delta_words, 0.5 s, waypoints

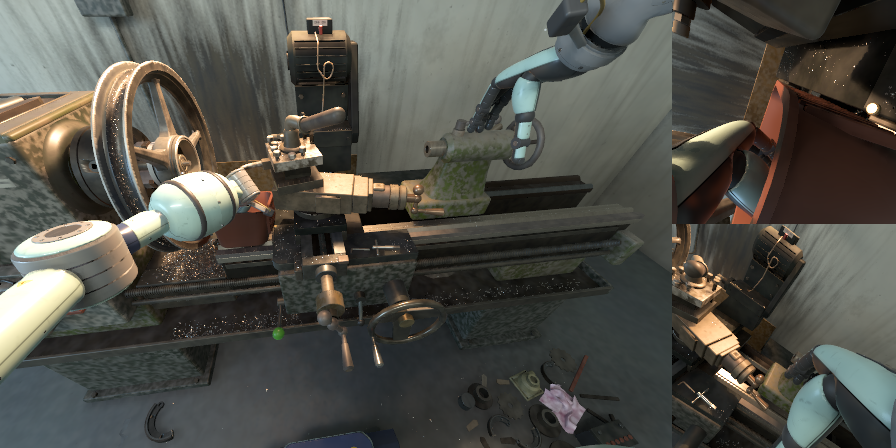R 258 169 404, 0 100 0, -13 0 99, 96, tips 15 -12 123, 21 106 124, 4 106 125, -13 107 122. L -303 499 604, -54 84 -1, -4 -4 -100, 22, tips 15 -29 124, 21 -68 126, 4 -64 125, -12 -61 122. Camera 518, 0 66 75, 100 0 0

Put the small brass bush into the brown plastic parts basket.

R right 0 tipaway 0 L right 15 down 27 near 1 tipnear 5 ccw 1 tipright 8 close 15t502483495i499515496m500502499
